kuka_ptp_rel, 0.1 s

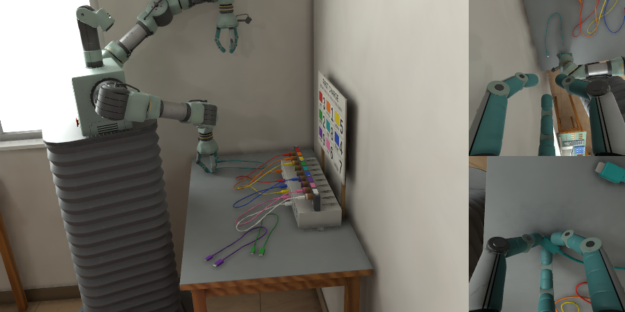R joints 70 -11 -108 63 99 -82 133, 451 132 14, 3 -1 -100, 88 -48 3, 16, tips 0 -16 144, 14 7 145, -14 8 145. L joints 129 10 -132 43 -84 123 -111, 599 179 527, 0 0 -100, 0 -100 0, 30, tips 0 23 147, 20 -11 147, -20 -11 147. Torso joints 443. Camera -118 -1737 902, 32 86 -39, 93 -37 -7

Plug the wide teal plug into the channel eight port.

R: PTP_REL {A1 0.69, A2 0.26, A3 0.12, A4 1.08, A5 0.45, A6 -0.47, A7 0.77}
R: GRIP(0.0)
R: SET_thumb({thumb_x 0.0, thumb_y 1.5, thumb_z -0.8})
R: SET_index({index_x -1.1, index_y -0.1, index_z -0.9})
R: SET_middle({middle_x 2.2, middle_y -1.3, middle_z -1.9})
L: PTP_REL {A1 0.14, A2 0.12, A3 0.09, A4 0.35, A5 0.03, A6 -0.14, A7 0.26}
L: GRIP(30.5)
